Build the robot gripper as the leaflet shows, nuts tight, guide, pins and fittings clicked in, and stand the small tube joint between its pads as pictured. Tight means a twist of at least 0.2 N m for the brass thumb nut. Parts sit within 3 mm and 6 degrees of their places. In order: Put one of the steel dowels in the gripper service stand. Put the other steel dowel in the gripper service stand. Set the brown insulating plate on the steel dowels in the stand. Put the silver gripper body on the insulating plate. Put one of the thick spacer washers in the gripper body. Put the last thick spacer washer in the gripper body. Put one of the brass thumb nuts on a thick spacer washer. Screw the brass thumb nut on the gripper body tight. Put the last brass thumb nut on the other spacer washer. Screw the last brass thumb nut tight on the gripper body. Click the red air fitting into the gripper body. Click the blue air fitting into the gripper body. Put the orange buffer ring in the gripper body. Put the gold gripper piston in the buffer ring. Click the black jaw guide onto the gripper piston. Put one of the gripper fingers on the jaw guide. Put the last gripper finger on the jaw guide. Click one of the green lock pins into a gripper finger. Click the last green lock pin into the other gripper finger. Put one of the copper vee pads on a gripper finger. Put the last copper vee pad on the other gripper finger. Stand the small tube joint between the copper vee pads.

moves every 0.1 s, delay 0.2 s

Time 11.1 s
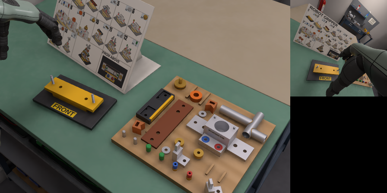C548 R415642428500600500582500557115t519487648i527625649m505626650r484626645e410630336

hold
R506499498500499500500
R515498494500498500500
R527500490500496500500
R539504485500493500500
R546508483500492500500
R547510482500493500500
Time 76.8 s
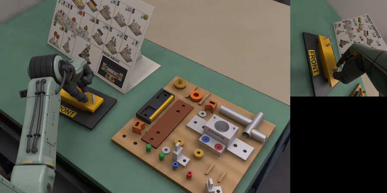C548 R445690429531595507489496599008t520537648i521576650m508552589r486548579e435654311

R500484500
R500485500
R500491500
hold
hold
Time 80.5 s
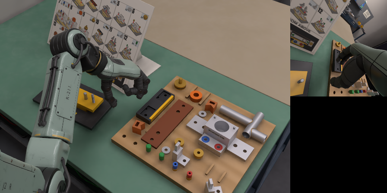C548 R479684418508599488589498545060t519517649i530596650m508596649r486548580e440650325

R518501494502518501500
R518501494502518500500
R517500494502518500500
R517501494502517500500
R518501494502517500500
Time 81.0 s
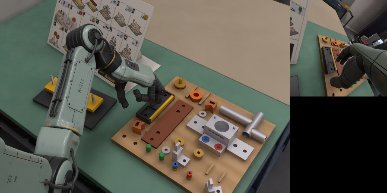C548 R488684415502599490599499512061t519516649i530596650m508596649r486548580e443647330

R518501494502518500500
R518501493502518500500
R517501494502518500500
R517502493502518499500
R517504494502517499500
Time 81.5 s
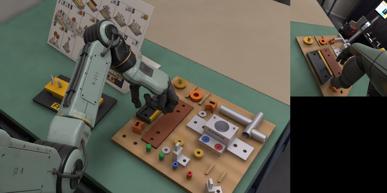C548 R498685411499600494598500479061t519516649i530596650m508596649r486548580e447644335

R518505494502517499500
R517508494502518499500
R516512494502517499500
R511517496501511499500
R505518498501505500500
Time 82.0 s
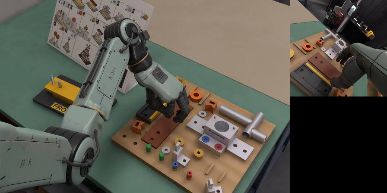C548 R507688408499600499585500447061t519516649i530596650m508596649r486548580e453640340

R501512499500502500500
R500504499
hold
hold
R501503502
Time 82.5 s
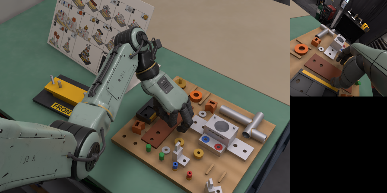C548 R510695406500600500578500437061t519516649i530596650m508596649r486548580e455639341

R501507503
R501507502
R500506501
R501504499
R501502498
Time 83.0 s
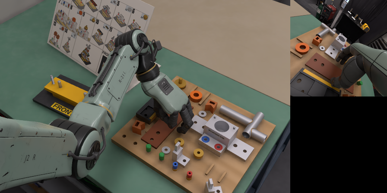C548 R511697407500600500578500437061t519516649i530596650m508596649r486548580e455639342

R503501498
R504500497
R505500496
R504500496
R502498498
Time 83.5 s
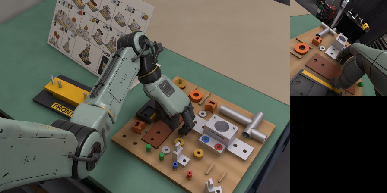C548 R512698406500600500578500438062t519515649i530596650m508596649r486548580e456639341

R500497500t500502500
R496497503t500501500
R493498505
R495500503
R498500501
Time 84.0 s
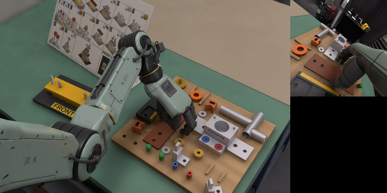C548 R512697406500600500578500438061t520516649i530596650m508596649r486548580e456639341

hold
hold
R500502501
R499504502
R499505502
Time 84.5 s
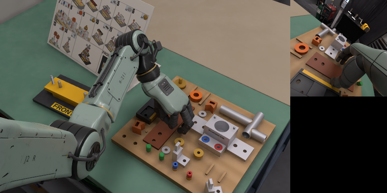C548 R511697407500600500578500438061t520516649i530596650m508596649r486548580e455639342

R500505501
R500505500t500498500
R500504500
Rt500497500
R500503500
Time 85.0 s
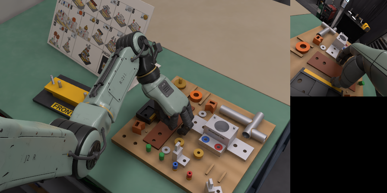C548 R511699407500600500578500437059t519518648i530596650m508596649r486548580e455638342

Rt500499500i500498500m500499500
Ri500495500m500495500
hold
Ri500495500m500496500
Ri500495500m500496500
Ri500495500m500496500
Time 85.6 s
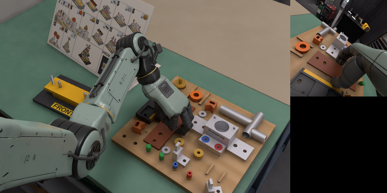C548 R511699407500600500578500437057t519517648i530594650m508591649r486548580e455639342

Ri500495500m500496500
Ri500495500m500501500
Ri500495500
Ri500494500
Ri500494500
Rt500502500i500498499
Rt501516498i499493498m500494498r500500498
Rt502529495i498486497m499487497r500500496
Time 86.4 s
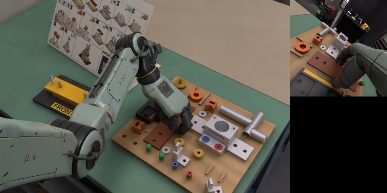C548 R511699407501600500578499437054t519516648i531588651m508590650r486548580e455638342

Rt503538491i498481496m499483495
Rt503531493i498483496m499486496r500500496
Rt503526495i499484497m500488497r500500497
Rt502520497i499487498m500490498r500500497
Rt502515498i499489498m500493498r500501497
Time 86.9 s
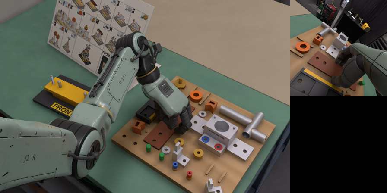C548 R511699407500600500578500437047t519521648i530587650m508587649r486548575e455638342

Rt501510499i499493499m500496499r500501499
R500503500t500504500i500498500m500498500r500500501
R499502500t500501500i500501500m500500499
R498503500498500498500t500500499m500501500
R498503501497500496500t500500499
Rt500499500i500501500m500501500
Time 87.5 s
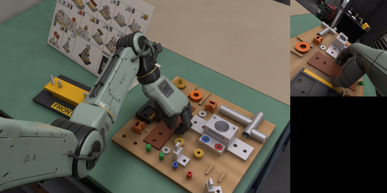C548 R511699407500600500578500437050t519519648i531589650m508588649r486549573e455639342

Rt500497501i500502500m500502500
Rt500495501i500504500m500504500
Rt501507500i500495499m500497500r500500505
Rr500500504
Rr500500502
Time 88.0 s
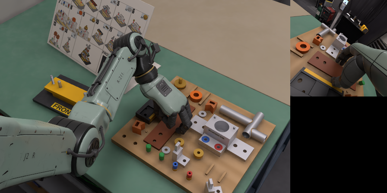C548 R511699407503600498578497437054t519518648i531592650m508592649r486549574e455638343

Rt501507500r500500499
Rr500500498
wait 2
R500501500
R500499499
R500497499
R500495499t501507499i499495499m500496499
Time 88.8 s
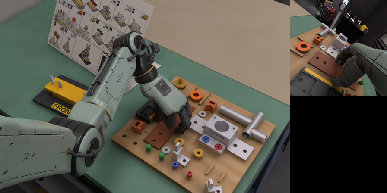C548 R511699407503600498578497438050t519520649i531589650m508590650r486549575e455638343

R500493500t501506499
R501492500t500504499i500496500m500496499
Rt500504500i500497500m500497500
R500499500t499498501i500502501m500501501r500500504
Rt500500501i500500501m500498501
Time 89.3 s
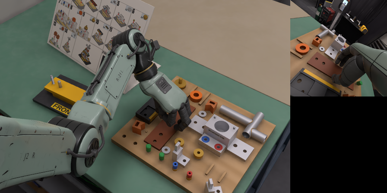C548 R511696407503600498578496438037t520528648i530583649m508585649r486549575e454638343

Rt500503501i500497501m500496501
Ri500495500
Rt500505500i500494500m500495500
Rt500505500i500494500m500494500
Rt500505500i500494500m500494500
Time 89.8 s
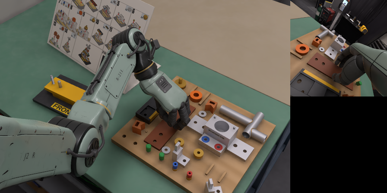C548 R511695407503600498578496437030t520531649i530580650m508581650r486549579e454638343

Rt500505500i500494500m500495500
Rt499505500i500494500m500494500
Rt499505500i500494500m500494500
Rt500505500i500494500m500494500
Rt500506500i500493500m500494500
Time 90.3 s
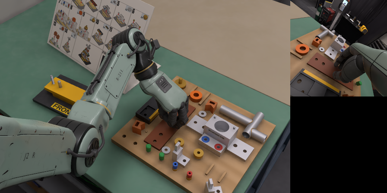C548 R511695407503600498578496437014t520538649i531571650m508572650r486549579e454638343

Rt500506500m500494500
Rt500498500i500507500m500505500
R498502500t500493500i500511500m500510500
R498503500t500489500i500510499m500513500
R499502500t500489500i500512500m500512500
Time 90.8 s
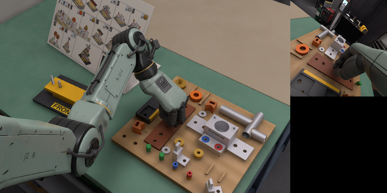C548 R511695407503600498578496437000t519545649i531564651m508565650r486549579e454638343

R500501500t500488500i500513500m500511500
Rt500489500i500513500m500511500
Rt500489500i500512500m500511500
Rt500489500i500511500m500511500
Rt500488500i500511500m500511500
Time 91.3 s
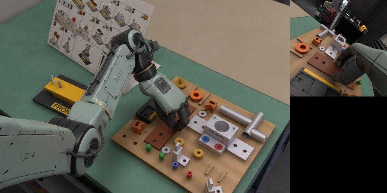C548 R510696407503600498578496437038t519528649i531585650m508585650r486549579e454638343

R500501500t500488500i500511500m500511500
Rt500489500i500511500m500510500
R499502501t500485500i500510500m500510500
Rt501482499i500510500m500511500
R499502501t501480498i500509500m500510500
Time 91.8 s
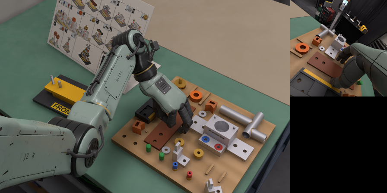C548 R510696407503600498578496437071t519513649i531603650m508603650r486549579e454638343

R499501501t501483497
R499501501t501488498
R499500501t502494499
R499500501t502498500
R499500501t501501500
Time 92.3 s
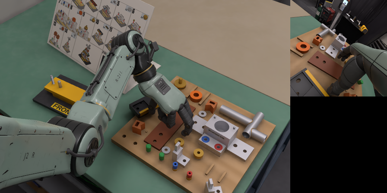C548 R510697407503600498578496438106t519490647i531615650m508615650r486549579e454638343

Rt501503500
Rt501504500
Rt500505501
Rt499505501
hold
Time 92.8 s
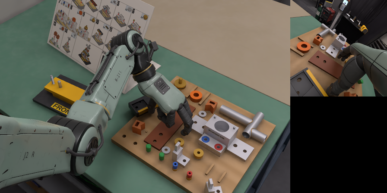C548 R510697408503600498578496438105t520491647i531615650m508615650r486549579e454638343

hold
R500493500
R500486500
R500484500
R500485499
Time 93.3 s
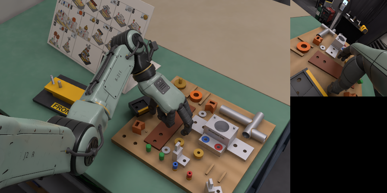C548 R510696408503600498578496437100t520496648i531615650m508615650r486549579e454638343

R500491500
hold
R500500500
hold
hold
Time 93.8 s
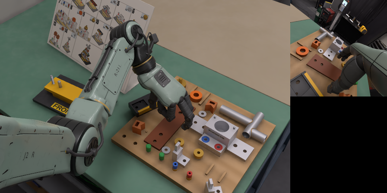C548 R510690408503600498578496437100t520496648i531615650m508615650r486549579e454638343

Rt500499500i499502499m499493499
Rt500497500i495505499m498471491
Rt500493500i492508499m498446467
Rt500493499i492507499m500449450
Rt500495499i495504499m498472456
Ri495502499m501492475
Rm501499490
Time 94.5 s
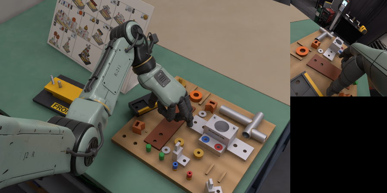C548 R510690408503600498578496437084t520489648i525623650m507561617r486549579e454638343

Ri499500500m501499495
R500501500t500501500i500499500
R501505499t500505501i500495501
R502509498501499501500t500508501i500493501
R502512498501499502500t500510501i500491501
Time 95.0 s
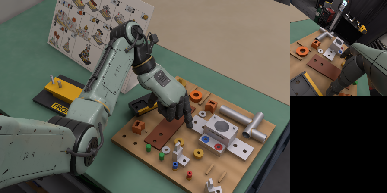C548 R510691408503600498578496437082t519487648i520624649m508552590r486549579e454638343

R502512498501499502500t500510500i500490500
R503511498t500510500i500490500
R502511497501500501500t500510500i500490500
R501507498t500509499i500490497
Rt500510493i500490491
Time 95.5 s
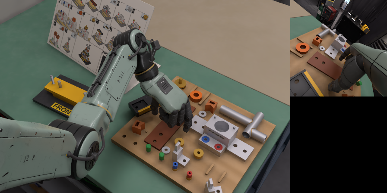C548 R511696407501600499579499439059t520502649i520609650m508552590r486549579e455639342

Rt501510488i500495493
Rt500502495i500496492
Rt499499499
Rt500501497i500499498
R500500501t500506496i500498502m500500499
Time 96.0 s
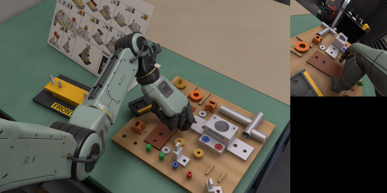C548 R511698406500600500579500438038t520517640i520596641m508552590r486549579e455639341

R500502502t501503494i501499497m500501500
R500504503t500503500i501495498m500500499
R501505502500499500500t500509500i501490497m500500497r500500497
R501505502t500501500i499500500m500500501r501500500
R500505500t500504498i500497499m500500499r500500499
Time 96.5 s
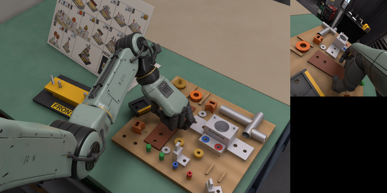C548 R511699407500600500579500438033t520520636i521592637m508553589r486549579e455639342

R500504500t501508497i501494498m500500496r500500497
R500504499t500496498i499506499m500500501r500500501
Rt501494498i499509500
R500502500t500492499i498512501r500500503
Rt500497500i499509501
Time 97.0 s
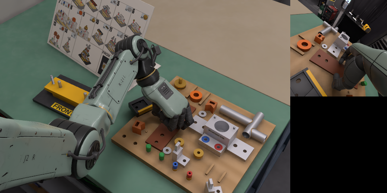C548 R511701407500600500579499439023t520526634i522584634m508552586r487549577e455639342

Ri499508501
R501497500i500501500
R500491500t499499502i500498502
R501490499501499500500i500497503
R503492498500498500500t500499502
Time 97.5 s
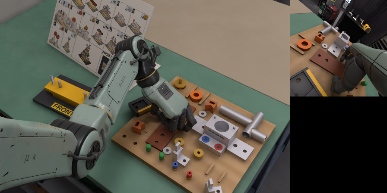C548 R511701407500600500579500439036t521519634i520597635m508553589r487549579e455639342

hold
hold
R500503500
R500505500
R500506500
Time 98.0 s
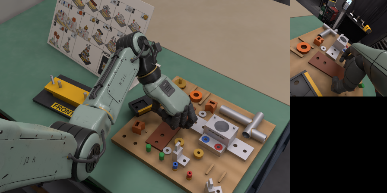C548 R512698407500600500580500441036t520518636i520595638m508553589r487549579e455639341

R500506500
R500505500
R500503500
hold
hold
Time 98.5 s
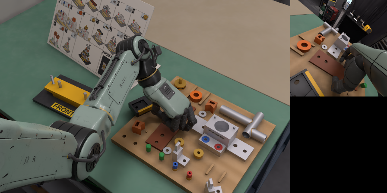C548 R512701407500600500580500440036t520518636i520594638m508553589r487549579e455639341

hold
R499502500
R499504501
R499504500
R500503500t501502496i501498497
R500504500t502505493i502495493
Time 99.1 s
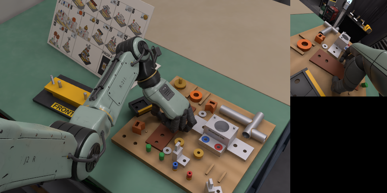C548 R512702407500600500580500441036t520518636i520594638m508553589r487549579e455639341

R500505500t501505493
Rt500501499i499500500
R500502500t499501503i499498502m500500499r500500499
Rt499502503i500496502m500500496r500500497
Rr500500496
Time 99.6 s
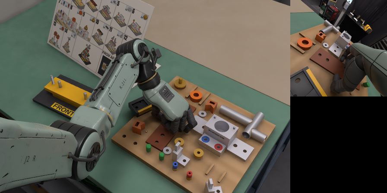C548 R512703407500600500580500441031t522522630i521592632m508553589r487549579e455639341

R499504500t501504499i501495499m500500496
Rm500500496r500500497
R499504500500499501500m500500496r500500497
hold
Rt500503499m500500498r500501498
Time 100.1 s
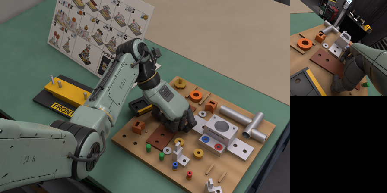C548 R512703407501600500580500440031t521522632i521591633m508553584r487549575e455639342

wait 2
R500502500
R499500500
R499499500
R500498500i500496499
R500497500
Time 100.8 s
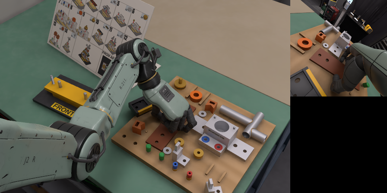C548 R512703407500600500581500441031t522521631i522591633m508553580r487550572e455639341

R500496500
R500495500t500503499
R500494500t500504499
R500495500t500505499i500497499m500500499r500501499
Ri500496499m500501498r500501498
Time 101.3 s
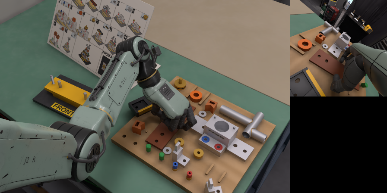C548 R512701407500600500581500441030t521522631i521590633m508553580r487550572e455639341

Ri501495499m500501497r500501497
Rm500501497r500501497
R500499500t501505499
R500497500
R500495500m500500499
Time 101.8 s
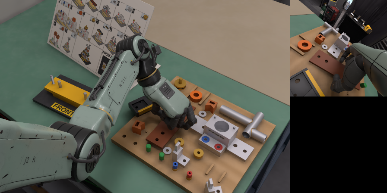C548 R512700407500600500581500441030t521523631i522590633m508554577r487551568e455639341

R500492499
R500491499
R500494500
hold
hold
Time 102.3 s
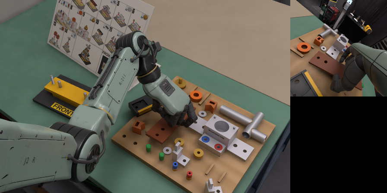C548 R512697407500600500581500441030t522523631i522590633m508554576r487552568e455640341

hold
R496499497
R492499494
R491500493
R492499493
R492500493
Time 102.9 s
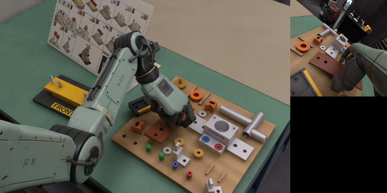C548 R510697406500600500581500441030t522523631i522590633m508554576r487552568e454641339

R492500494
R495501496
R498502498
R500502500
R500502500
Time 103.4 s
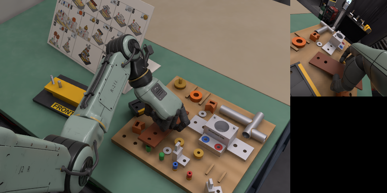C548 R506697403500600500581500441030t522523631i522590633m508554576r487552568e452643336

hold
R500500500
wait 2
Rt500503499i500497499
Rt499500500i500499500
Rt500499501i500501501
Rt499499502i500501502
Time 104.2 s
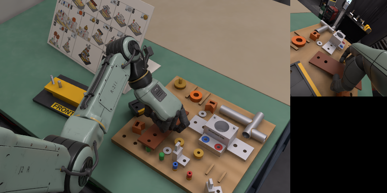C548 R506698403500600500581500441030t522523631i522590633m508554576r487552568e452643336

Rt499498504i499502504m500500501r500499501
Rt497496507i498505507m500499506r500498506
Rm500500507r500498507
Rm500499507r500499506
Rt500499501m500499506r500499504
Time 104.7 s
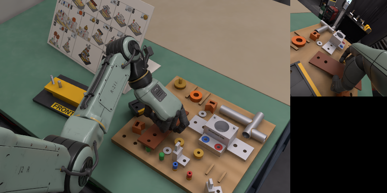C548 R506698403500600500581500441034t520520636i521593638m508553578r487550570e452643336

Rt501498501m500499505r500499504
Rt501498500m500500504
Rr500500502
hold
Rm500500501r500500501
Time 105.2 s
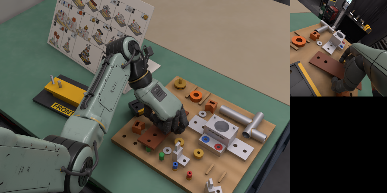C548 R506698403500600500581500441039t520516640i520596641m508552588r487548579e452643336

hold
R500498500
R500491500e500491500
R500484500e500483500
R500482500e500480500
R500487500e500485500
R500494500
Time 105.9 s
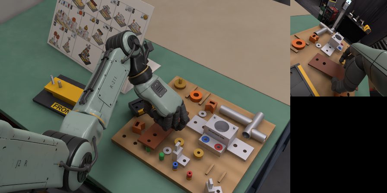C548 R506693403500600500581500441039t520516640i520596641m508552590r487548580e452640336

hold
hold
R500499500
hold
Ri500501500
